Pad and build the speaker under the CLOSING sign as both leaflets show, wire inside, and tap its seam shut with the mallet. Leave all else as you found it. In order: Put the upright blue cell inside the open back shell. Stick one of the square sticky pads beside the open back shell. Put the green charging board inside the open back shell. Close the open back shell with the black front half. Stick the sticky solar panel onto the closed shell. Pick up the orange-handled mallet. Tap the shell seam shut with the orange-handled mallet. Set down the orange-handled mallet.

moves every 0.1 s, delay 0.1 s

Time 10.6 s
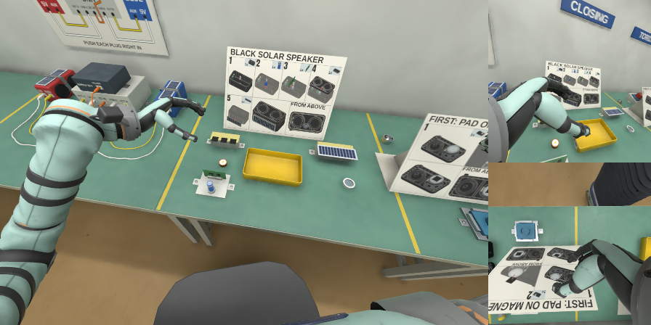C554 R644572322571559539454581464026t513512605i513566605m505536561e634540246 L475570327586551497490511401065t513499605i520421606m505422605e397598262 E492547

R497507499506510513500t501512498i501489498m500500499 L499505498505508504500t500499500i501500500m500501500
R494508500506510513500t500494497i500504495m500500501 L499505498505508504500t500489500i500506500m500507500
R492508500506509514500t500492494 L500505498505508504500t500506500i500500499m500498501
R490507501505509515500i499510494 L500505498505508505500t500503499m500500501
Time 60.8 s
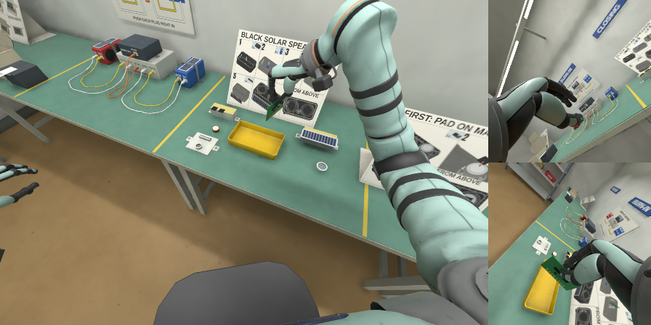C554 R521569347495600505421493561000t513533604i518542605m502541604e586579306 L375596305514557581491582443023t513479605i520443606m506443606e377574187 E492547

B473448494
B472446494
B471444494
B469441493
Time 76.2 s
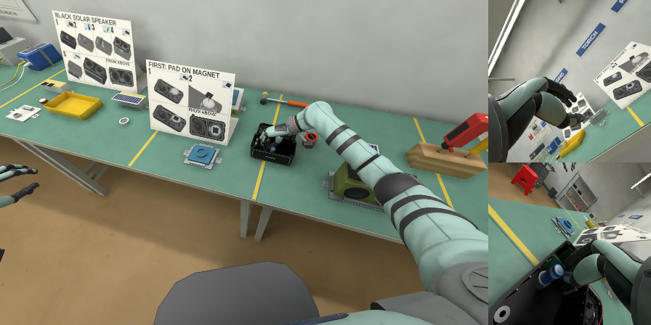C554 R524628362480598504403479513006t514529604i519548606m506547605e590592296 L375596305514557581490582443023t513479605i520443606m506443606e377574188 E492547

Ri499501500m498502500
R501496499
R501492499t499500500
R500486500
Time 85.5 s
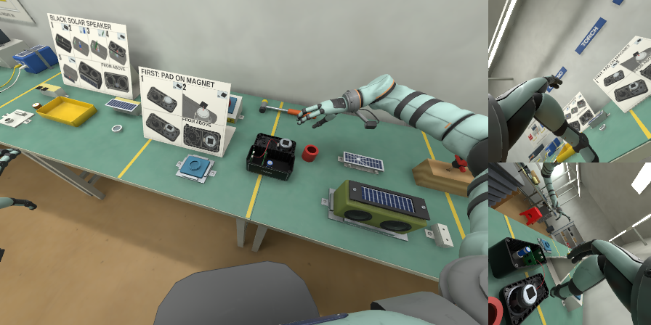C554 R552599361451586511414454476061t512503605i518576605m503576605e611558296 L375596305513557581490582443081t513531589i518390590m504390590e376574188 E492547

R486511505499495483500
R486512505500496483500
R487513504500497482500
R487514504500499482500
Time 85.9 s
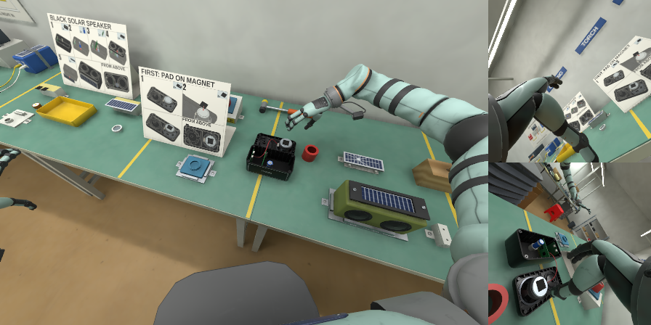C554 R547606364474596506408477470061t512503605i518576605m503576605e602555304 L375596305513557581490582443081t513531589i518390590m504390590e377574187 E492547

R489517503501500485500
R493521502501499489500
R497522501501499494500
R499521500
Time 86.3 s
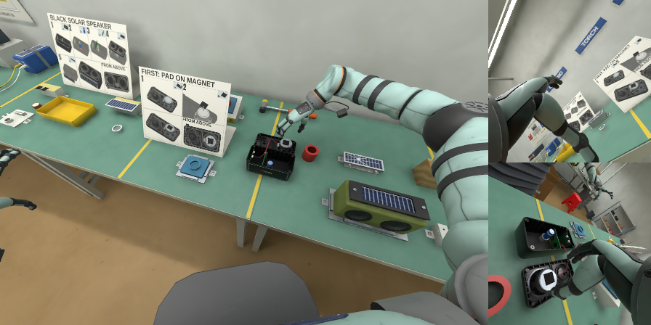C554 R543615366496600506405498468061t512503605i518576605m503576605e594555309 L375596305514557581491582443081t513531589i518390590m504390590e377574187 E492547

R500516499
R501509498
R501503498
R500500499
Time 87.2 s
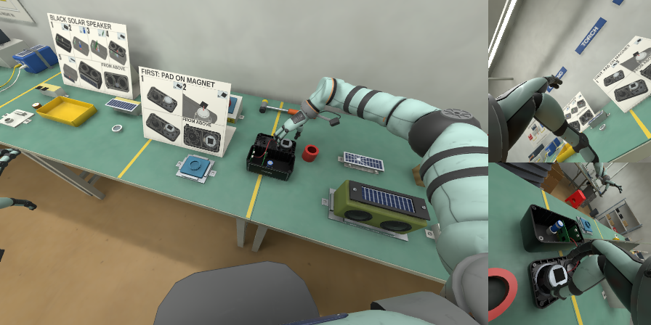C554 R542623366498600507405500468061t512503605i518576605m503576605e592559309 L375596305514557581490582443081t513531589i518390590m504390590e377574187 E492547

R502508501
R502512501
R502513500t500501500i500497500m500497500
R501509499t500503500i500495500m500495500
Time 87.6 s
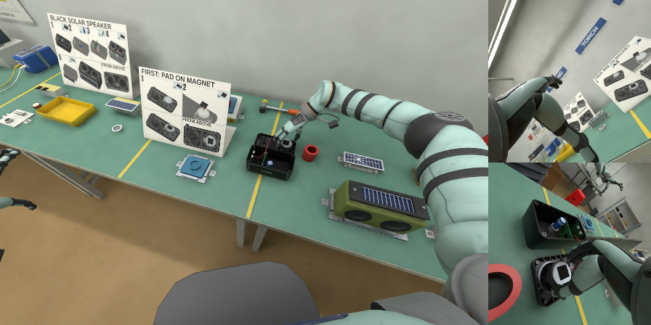C554 R543626366498600507405500468061t512503605i518576605m503576605e591561310 L375596305514557581490582443081t513531589i518390590m504390590e377574187 E492547

R501505499m500495500
Rt500503500i500495500m500495500
R500499499t500503500i500495500m500495500
Rt500503500i500495500m500495500
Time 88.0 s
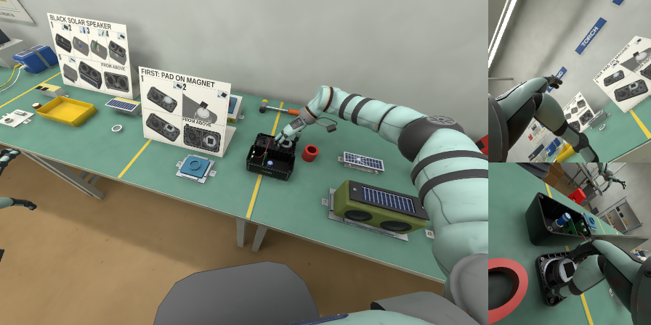C554 R543630366498600507405500468052t512506605i518570605m503570605e590563310 L375596305514557581490582443081t513531589i518390590m504390590e377574187 E492547

Rt500503500i500495500m500495500
Rt500504500i500495500m500495500
Ri500495500m500495500
Ri500498500m500499500
Rt501512499i499493499m500497499
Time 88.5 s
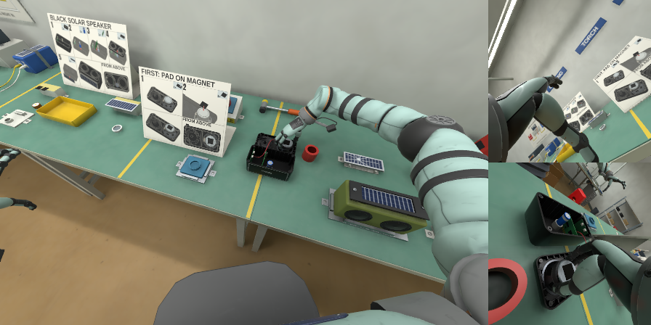C554 R543630366498600507405500468044t512508605i518564606m503564606e590563310 L375596305514557581490582443081t513531589i518390590m504390590e377574187 E492547

Rt501520497i499489497m500495498
Rt502522496i499487497m500493498
Rt502523496i500485497m501491498
Rm501490498
Rt501523496 Lm500500501
R501494499m500491498 L501498501497499497500
R501489499 L501498503494498494500
R501480499 L501498506491497491500t500497503i500502502m500501501
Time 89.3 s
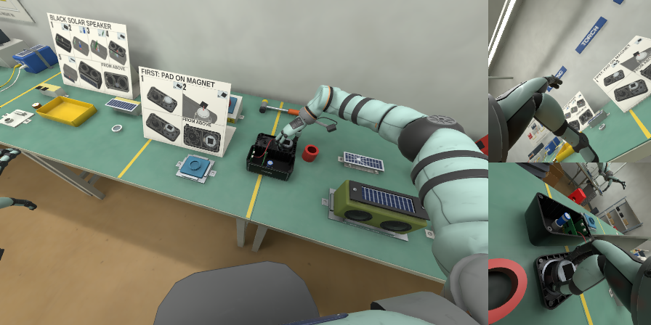C554 R543629366498600507405500468041t513510605i519563605m504564605e590562310 L375596306514559580492581442081t513531589i518390590m504390591e376573188 E492547

R500473499 L502499507489496489500t500499502m500502501
R496472498503498501500 L505499508488495488500t500498501
R494476497506496503500 L507498509487495488500t500499500i500501501m500502501
R495483497509493505500 L509498509487496488500t500499500i500502501
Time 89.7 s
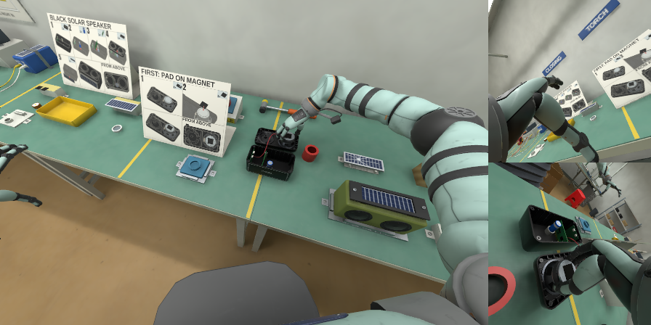C554 R542619366497600509405500467041t513510605i519563605m503564606e593557309 L376597309520568570509570430081t513529591i518392591m504391592e373566191 E492547

R497491497512490506500 L511499509488496488500t500499501m500501501
R498494497513490506500 L512498510488496488500i500502501
R498494497513490507500 L513498510487496488500t500497503i500503502m500501501
R499494497513489507500 L514499509487496489500t500501500i500499500m499500500
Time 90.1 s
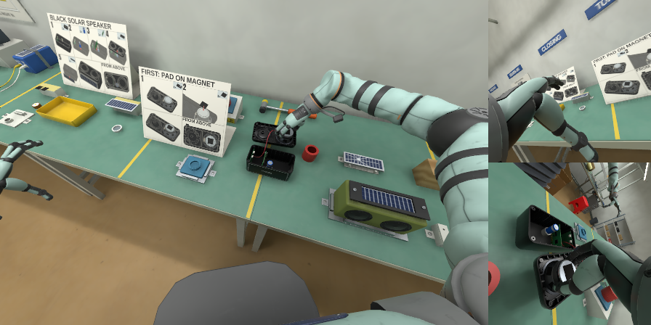C554 R540615366488596524411500455041t513510605i519563605m503564606e598556306 L380597313530576558525552419081t513528592i518394592m504392593e369558198 E492547

R498495496513489506500 L515499509488496489500t500498502i500501501m500501501
R497494497513490506500 L516499510488496488500t500500501m500501501
R497495497513490507500 L517499510488496488500t500499501
R498495497513490507500 L518499510487496488500i500501501m500502501
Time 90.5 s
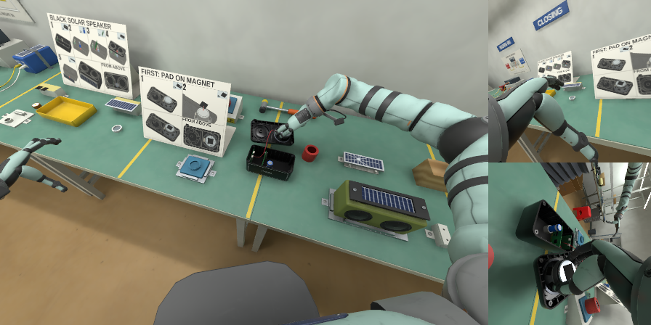C554 R538613366473588540419502441041t513510605i519563605m503564606e603558303 L387598318542579545538529413081t513527594i518395594m504393594e366548208 E492547

R497494498514490507500 L519498510487495488500t500498501m500501501
R497494498514490507500 L519498510488495489500i500501501m500502501
R496495497513489506500 L521499510488496488500t500498501i500501501m500500501
R496494497513489506500 L523500510488496488500t500499500i500501501m500502501
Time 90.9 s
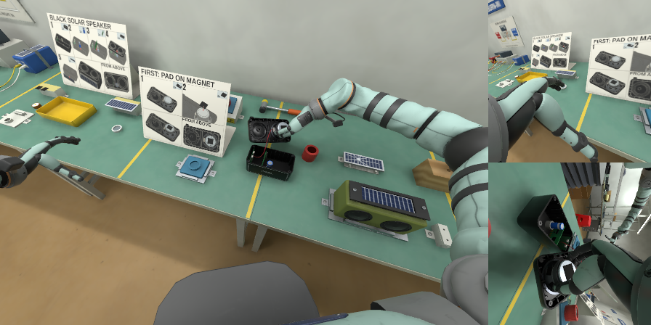C554 R536611365458574552429508430041t513510605i519563605m503564606e606560299 L396598323553578533548504413081t513525595i517396594m504395595e366543219 E492547

R496494497513490506500 L525500511488496488500t500499500i500502501m500501500
R496495498513490506500 L526499511488497488500m500502501
R496495498513490507500 L527499511488497488500i500502501m500500501
R497495498513490507500 L529500512488496488500t500497502i500503502m500501501
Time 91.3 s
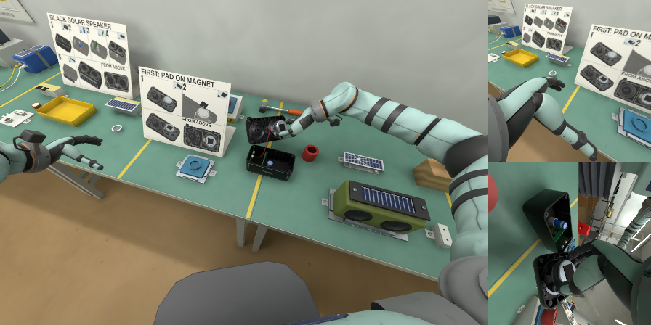C554 R533608365443559557440517422041t513510605i519563605m503564606e607563298 L407599328566572522552478417081t513524595i517398596m504397596e365552228 E492547

R496495498514490506500 L530500512488495488500t500499501i500501501m500502502
R496495498514490506500 L530500512488496488500t500499501
R496494499513490507500 L531500512488496488500t500501499i500501500
R496495499513490507500 L533500512488496488500t500497502i500504502m500503501
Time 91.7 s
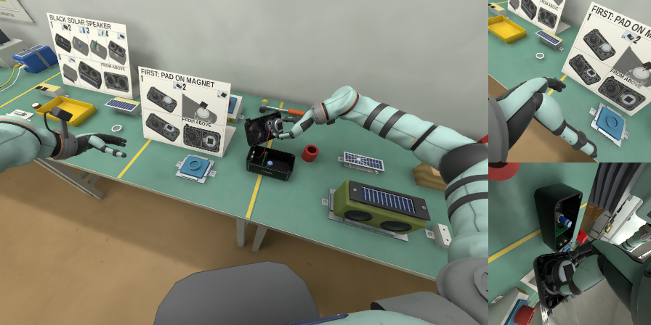C554 R531606365429541557450529418041t513510605i519563605m503564606e607567296 L420599333578561514550453427081t513522596i517399597m504398598e368560241 E492547

R496495499514490506500 L534501512488496488500t500498501i500501501m500502501
R496495498513490506500 L535501512488495488500
R495495498513490507500 L537500512488495488500t500501500m500501501
R495495499513490506500 L538500512488496488500t500500501m499500500
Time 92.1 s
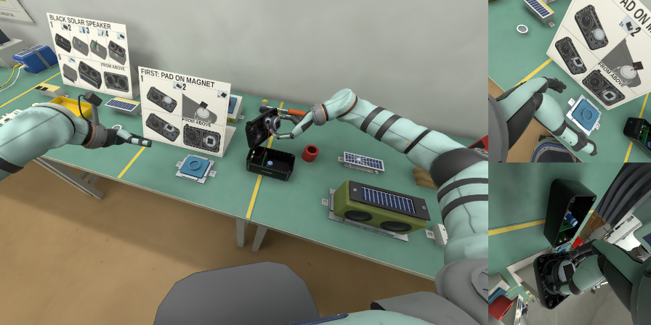C554 R528604364417522551460541418041t513510605i519563605m503564606e606571296 L436600339587548508543431442081t513520597i517401598m504400599e374565254 E492547

R496494500513490506500 L539501512488496488500t500496502i500503501m500502500
R496494499512491506500 L540501513488495488500t500499500i501500500m500500501
R496496499510493505500 L541501513488495488500t500497501i500502501m500501501
R497497499507495503500 L542501512488496488500t500494502i500504502m500502501
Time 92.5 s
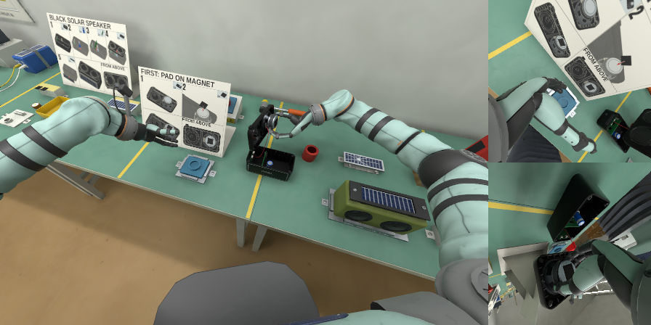C554 R526602364409505541468553422041t513510605i519563605m503564606e602573298 L454600345595532507532414460081t513518599i518402598m503401599e382570267 E492547

R499497499504497501500 L543501512488496488500t500502500i500500501m500499500
L545501513488495488500i500498500m500499500
L547501513488495488500
L548501512489495489500
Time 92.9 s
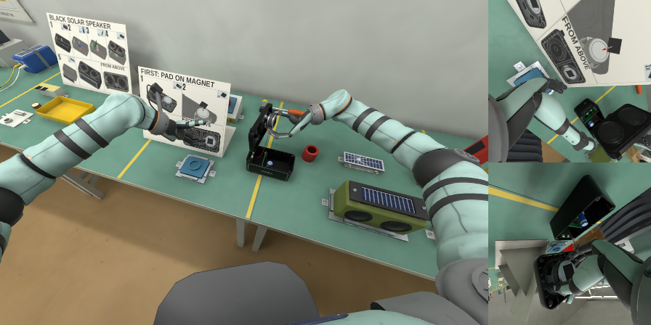C554 R525601364407500536471558424041t513510605i519563605m503564606e601574299 L474601351599515508516404479081t513518599i518402599m503401600e395574278 E492547

L546501512489495489500
L541500511491496490500
L534500508493497492500
L523499505495497495500
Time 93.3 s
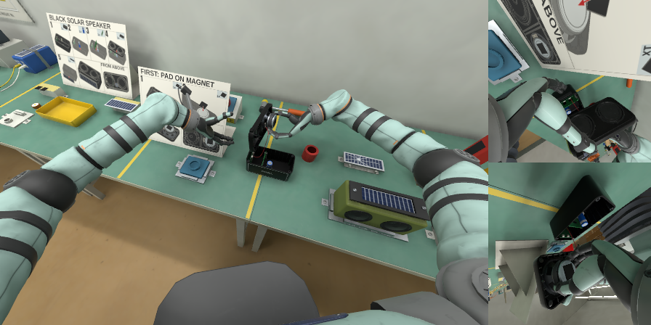C554 R525601364407500536470558424041t513510605i519563605m503564606e601574298 L494602357599500512500400497081t513520599i518401599m503401600e411578287 E492547

L512499502497498498500
L504499500499499499500
hold
hold
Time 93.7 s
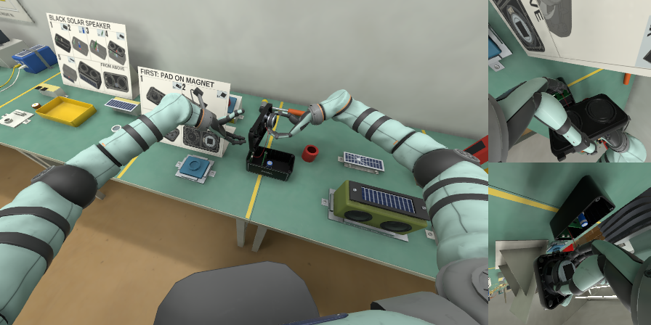C554 R525601364407500536470558424041t513510605i519563605m503564606e601574299 L501602359599496515496400503081t513520599i518401599m503401600e417579289 E492547

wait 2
R498498498
hold
R498497498
hold
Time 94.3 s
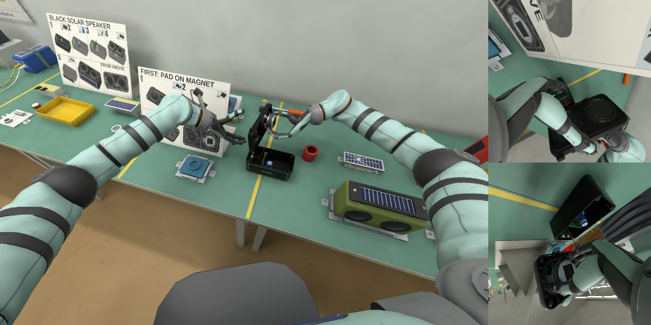C554 R525601364407500536470558424041t513510605i519563605m503564606e601574299 L501602359599496515496400502081t513520599i518401599m503401600e417579289 E492547

Rt503523496i498485497m501490497
hold
L502498499500500499500
L509497500500499498500
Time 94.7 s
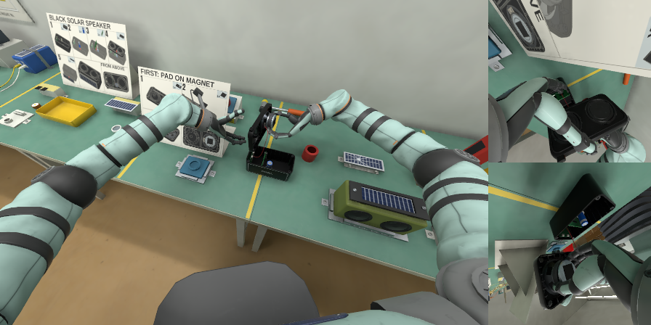C554 R525601364407500536470558424041t514510605i518563606m504564605e601574299 L501602359599496515496400502081t513520599i518401599m503401600e417579289 E492547

L516497501500499497500
L522497502500499497500
Rt500523495 L523497502500499497500
L520497501500499498500
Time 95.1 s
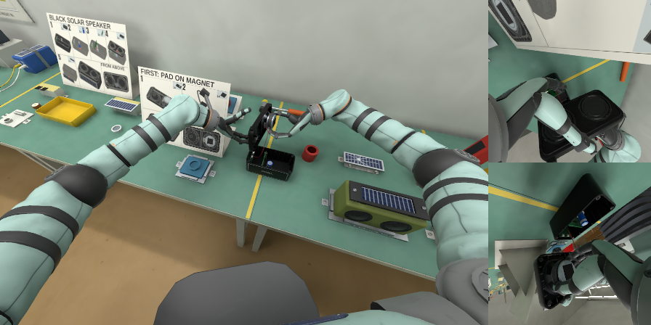C554 R525601364407500536470558424041t514510605i518563606m504563605e601574299 L508601360598492516491400503081t513520599i518401599m503401600e422579291 E492547

L514497501t500493503i500508504m500506503
R499498498 L508497500
L503498499i500508504m500505503
L501498498t500498501i500505503m500505503
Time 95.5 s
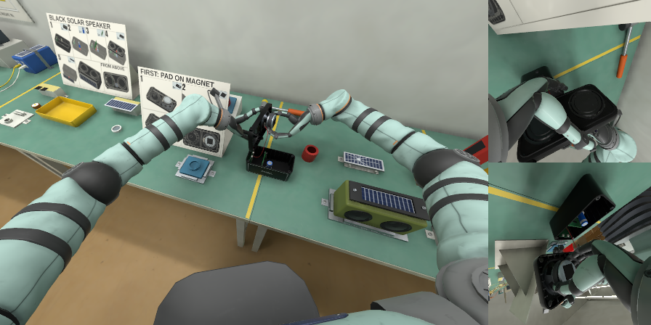C554 R525601364407500536470558424041t513510604i518563606m504564605e601574298 L515601361598490517490401503081t513516601i518407602m503405602e428579292 E492547

Li500504502m500505502
Li500505501m500505501
L499498499t500497502i500501500m500505500
Lt500496502i500499500m500506500
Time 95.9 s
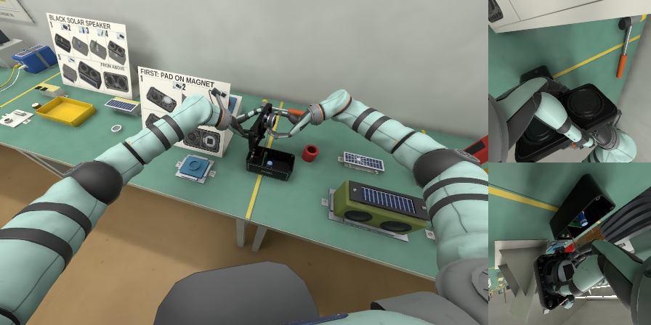C554 R525601364407500536470558424041t513510604i517563606m504564605e601574298 L515601361598490517490401503081t513513602i518412605m503411605e428579292 E492547

Lt500495502m500506501
Lt500495501i500497499m500501500
Lt500499500i500499500m500501500
Lt500489503i500507502m500506501
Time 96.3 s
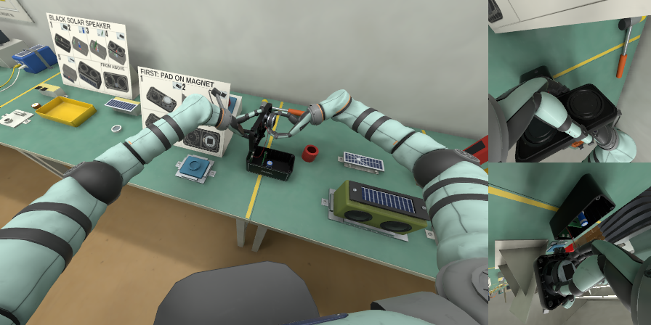C554 R525601364407499536470558424041t513510604i517563606m504563605e601574298 L515601362598490517490401503081t513510603i518411604m503414605e428579292 E492547

Lt500478504i500516504m500511501
Lt500469503i499519504m500514501
Li499516503m500513500
Rt500512499i500493499m500495499 Lt501466503i499517503m500514500
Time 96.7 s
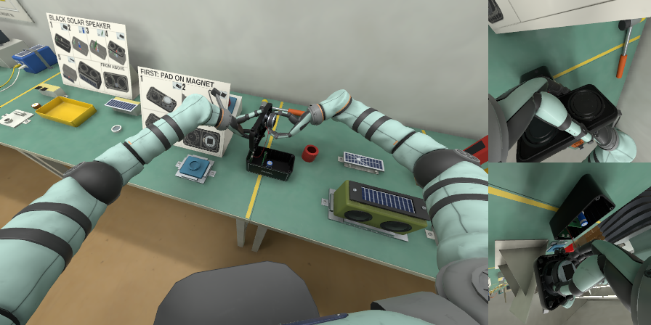C554 R525601364407499536470558424041t513510604i517562606m504563605e601574298 L515601362598491517490401503081t513508604i518415605m503416606e428579292 E492547

Rt500501500i500500501m500500501 Lt501467502
Rt500499500i500501500m500501500
Rt500499500i500502500m500502500
Rt500499500i500502499m500502499
Rt500498500i500503500m500503500
Rt500494500i500510500m500509500
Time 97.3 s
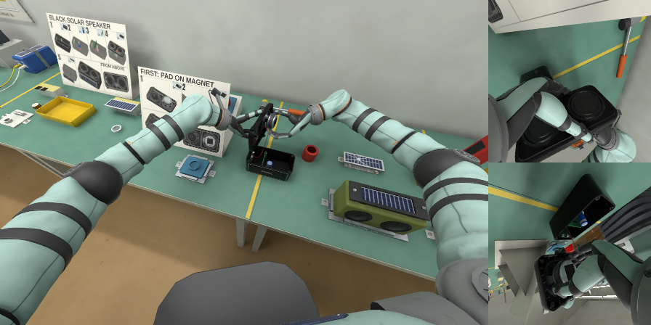C554 R525601364407499536470558424046t513507604i518565606m504566605e601574298 L515601362598490517490401503080t513508604i518415606m503416606e428579292 E492547

Rt500494500i500511500m500510500
Rt500497500
hold
hold
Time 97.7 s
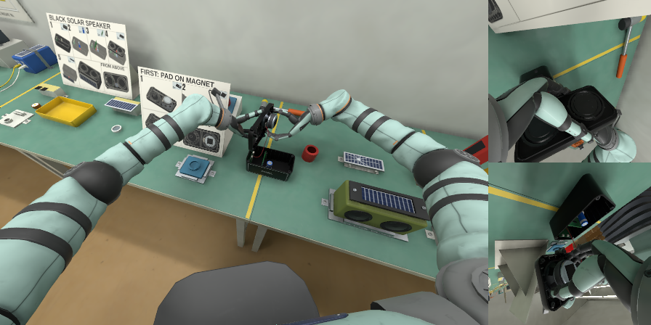C554 R525601364407499536470558424061t513502604i518575606m504575605e601574298 L515601362598490517490401503080t513508604i518415606m503416606e428579292 E492547

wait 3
Lt500467502m501514499
hold
R501498498
R502498497
R503498497 L500498498
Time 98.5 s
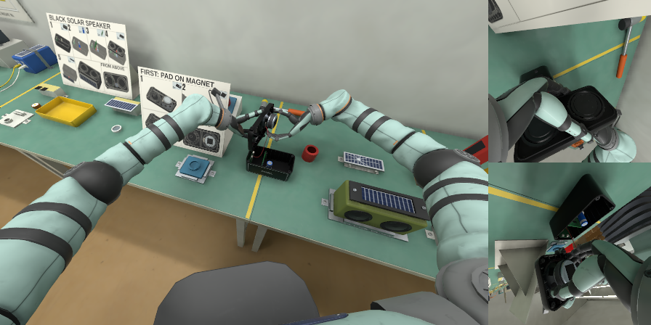C554 R525601364407499536470558424062t513502604i518576606m504576605e601574298 L515601362598490517490401503080t513508604i518415606m503416605e428579292 E492547

R504498497 L500498497
R509498495 L500499496
R517498491 L500499496
R524498489 L501499496
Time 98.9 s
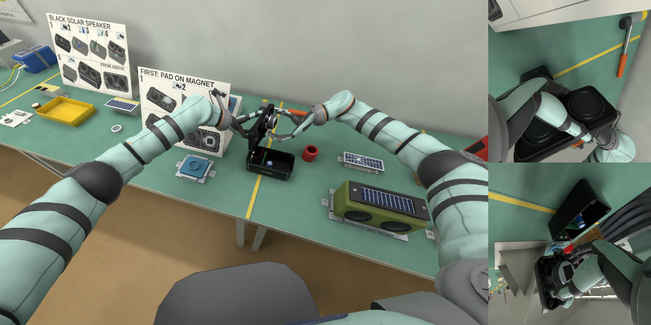C554 R528601363407500536470558424062t513502604i518576606m504576605e603573297 L516601361598490517490401503080t513508604i518415606m503416605e428579292 E492547

R527497488 L502499495
R525494489498501502500t500503500m500499500 L502499495503502501500
R519488491493503505500t500509500i500496500m500497500 L501499496507505503500
R512484494490505507500t500501500i500501500m500499500 L501499497510507505500t500466502i498515503m501514500
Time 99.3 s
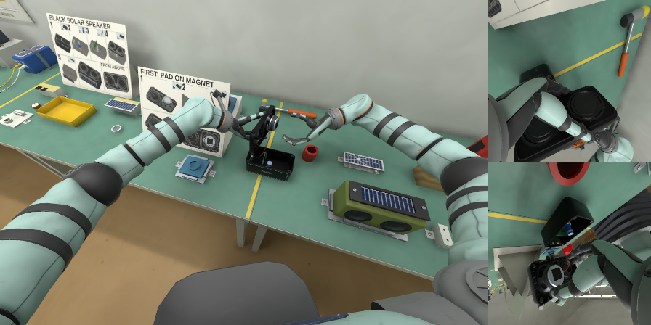C554 R539600358407499537469556423061t513502604i518576606m504576605e610571291 L517602360598491516491400501080t513508604i518415606m503416605e428580292 E492547

R504481497488507508500t500507500i500495500m500497500 L501499497512508506500
R501479498486508509500t500499500i500499500 L501499496514509506500
R500481498486507509500t500504500 L502498496514509506500
R500481498487507509500t500510500i500495500m500496500 L502498496514509507500
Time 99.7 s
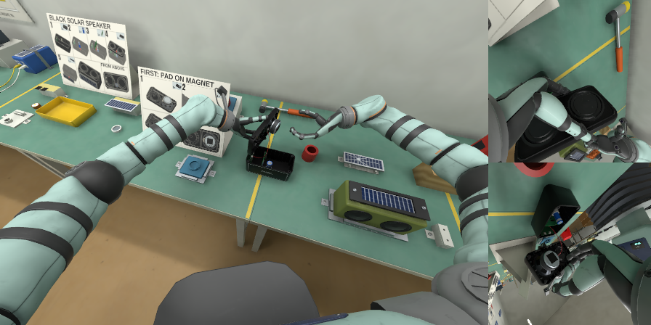C554 R543593357412496547455537419052t513508604i518573606m504573605e614571287 L517602358600498502498401484080t512508604i517415606m503416605e429579293 E492547

R500481499487508510500t500501500i500500499m500499500 L502499496514510507500
R500482499486508510500t500506500i500496500m500497500 L503498495513510506500
R500483498486508509500t500496500i500499500m500499500 L503498495513509506500
R500484498487508509500t500499500 L503499495514509507500
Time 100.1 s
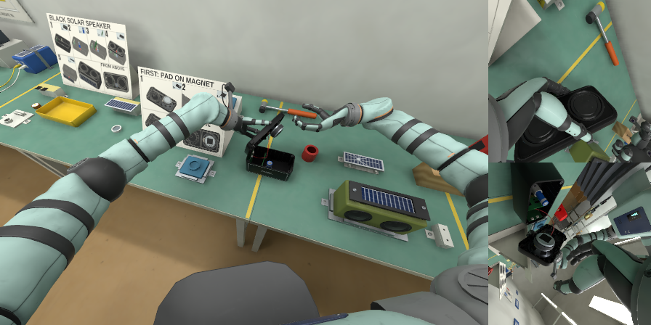C554 R544585358419495558442512419046t513513605i518571605m504571605e617572283 L519603357599509488504407463080t512508604i517415606m503416605e430577293 E492547

R500484499487507509500t500497500i500498500m500498500 L503499494514509507500
R500487499490506507500t500499500e503498497 L502499495510507505500
R499493498495503504500 L500498497505503502500
hold
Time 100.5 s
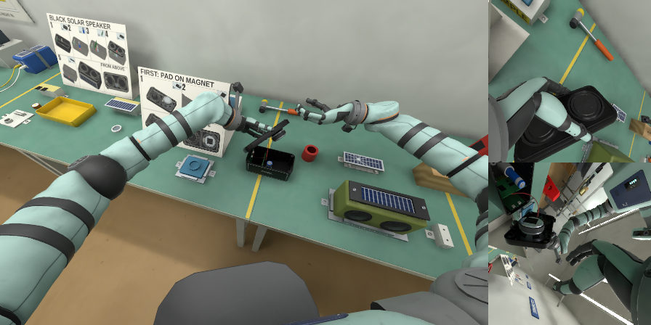C554 R544579359426498567433489426045t513511605i518568605m504568605e619571280 L520604355595522478507417445080t512508604i517415606m503416605e431576294 E492547

hold
hold
R500492499495503503500t500501500i500498500m500498500 L501499497505504503500
R500487499489507507500t500503500m500499500 L503499495511508506500
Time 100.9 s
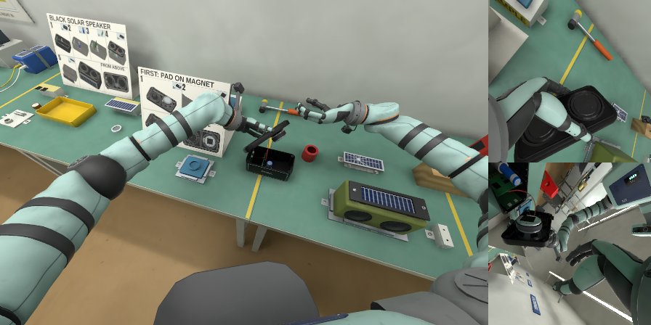C554 R544579358427498568433486427044t513511605i518568605m504568605e620571279 L520604355595524478507418443080t512508604i517415606m503416605e431576294 E492547

R500486498487508509500t501511498i500493499m500496499 L504498493514509506500
R500485498486508510500t500504500i500496500m500496500 L504499493514510506500
R499486499486508509500t500503500i500497500m500497500 L503500493514510507500
R499488499487507509500t499499500 L503499494514509507500
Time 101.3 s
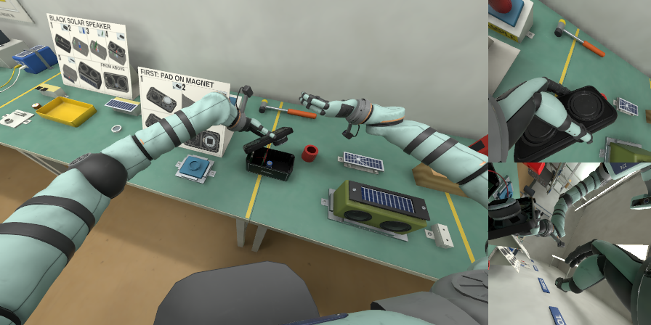C554 R545573359436504576428462442033t513518604i518562605m504564605e622571276 L522605352588538470505432427080t512508604i517415606m503416605e431575295 E492547

R500488499487507509500t500502500i500498500m500499500 L504499494513509506500
R500488499487508509500t500509498i500494499m500497499 L504499493513509506500
R500489499487508509500t500500501i500499500m500499500 L504499493514510506500
R500490499486508509500t500505500i500496500m500498500 L503499494514510507500
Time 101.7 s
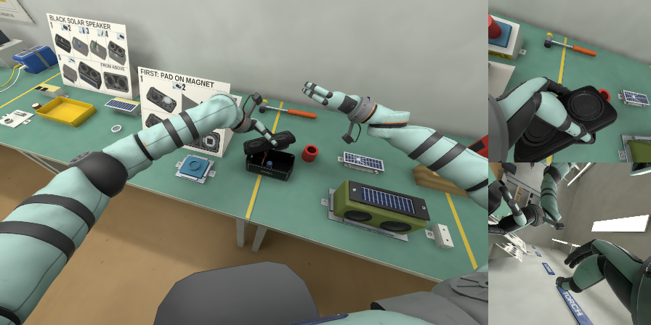C554 R545569359444513582429442460026t513522603i517559605m504562605e624571272 L524606350578553468500449414080t512508604i517415606m503416605e432575295 E492547

R500490499486508509500t500498501i500500501 L503499494513509507500
R500491499487508509500t500501500i500499500m500499500 L503499494513509506500
R500491499487508509500t501508498i500495499m500497500 L503499494514509506500t502466502i499514502
R499491499487508509500t500501500i500498500m500496500 L503499494514509506500
